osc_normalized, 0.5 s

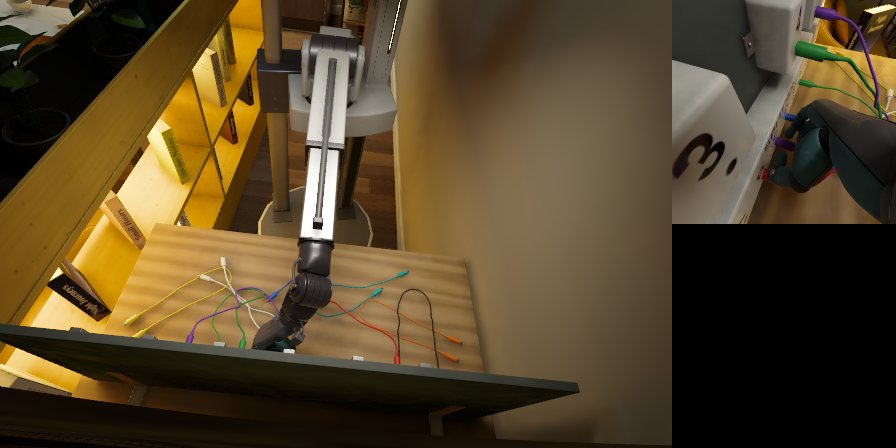R 816 -200 54, 54 11 -84, -20 -95 -26, 8, tips 17 28 104, 18 67 104, 7 35 83, -8 31 74, -18 31 67. Base. Camera 1011 -161 899, -57 15 -81, 12 99 9

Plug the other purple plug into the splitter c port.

[-0.342, 0.005, 0.186, -0.031, 0.005, -0.108, 0.77, 0.000, 0.000, 0.000, 0.006, -0.024, 0.002, -0.003, 0.007, 0.018, 0.001, 0.003, 0.021, 0.000, 0.000, 0.000, 0.000, 0.000, 0.000]
